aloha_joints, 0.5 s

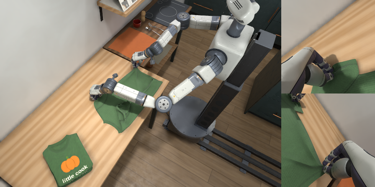R joints 81 -12 -97 74 -140 65 -111, 541 246 857, 15 1 -99, 86 50 14, 0, tips 15 39 125, 21 53 126, 2 47 125, -13 47 122, -28 49 109. L joints 37 56 -21 64 60 -57 -3, 623 578 816, 3 0 -100, -99 -14 -3, 0, tips 14 -37 125, 20 -52 126, 5 -50 125, -13 -47 122, -28 -49 109. Torso joints 633. Base. Camera 71 1080 1917, 24 -51 -83, -85 -52 7
[0.642, 0.983, -0.367, 1.118, 1.041, -0.993, -0.060, 0.00, 0.014, -0.037, 0.125, 0.020, -0.052, 0.126, 0.005, -0.050, 0.125, -0.013, -0.047, 0.122, -0.028, -0.049, 0.109, 1.410, -0.205, -1.689, 1.295, -2.451, 1.127, -1.945, 0.00, 0.015, 0.039, 0.125, 0.021, 0.053, 0.126, 0.002, 0.047, 0.125, -0.013, 0.047, 0.122, -0.028, 0.049, 0.109, 0.633, 0.000, 0.000, 0.000]

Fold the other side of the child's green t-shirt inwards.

[0.587, 1.024, -0.330, 1.192, 1.064, -0.969, -0.028, 0.00, 0.019, -0.070, 0.109, 0.020, -0.033, 0.118, 0.005, -0.042, 0.121, -0.013, -0.047, 0.122, -0.028, -0.049, 0.109, 1.410, -0.203, -1.689, 1.298, -2.451, 1.128, -1.944, 0.00, 0.019, 0.072, 0.109, 0.019, 0.035, 0.118, 0.005, 0.039, 0.120, -0.013, 0.047, 0.122, -0.027, 0.049, 0.109, 0.633, 0.000, 0.000, 0.000]
